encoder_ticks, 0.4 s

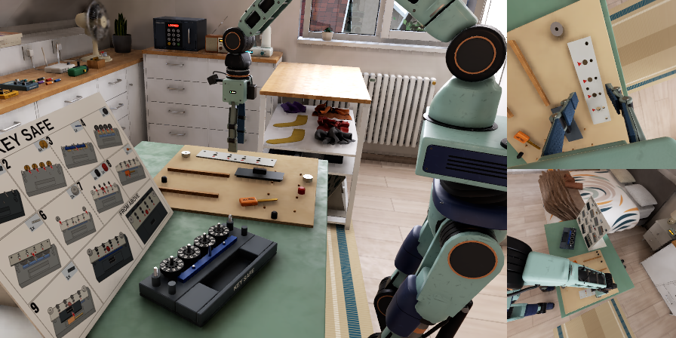R joints 7 50 2 88 -3 43 -12, 584 -56 66, -1 -1 -100, 15 -99 0, 66. Torso joints 438. Base. Camera 120 995 476, 33 -86 -40, -92 -38 5
2129,2613,2074,3045,2013,2540,1911,66,438,0,0,2048

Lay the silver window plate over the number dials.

2130,2651,2071,3045,2011,2497,1910,66,438,0,0,2048
